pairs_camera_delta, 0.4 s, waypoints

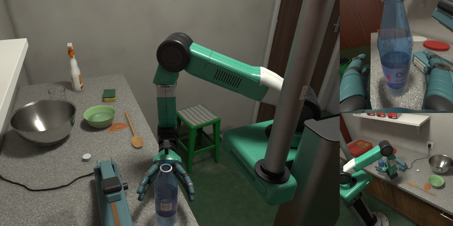R -11 236 784, -2 66 -75, -100 -1 2, 126, tips 19 -74 147, 18 74 147, -18 75 147, -18 -74 147. Camera 710, 0 -85 -52

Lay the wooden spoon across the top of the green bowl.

position x=-3 y=-26 z=+33 rotation rx=+0.0 ry=+0.2 rz=+0.1 grip=-22 thumb thumb_x=+0 thumb_y=+15 thumb_z=-1 index index_x=+0 index_y=-16 index_z=+0 middle middle_x=+0 middle_y=-17 middle_z=+0 ring ring_x=+0 ring_y=+16 ring_z=+0
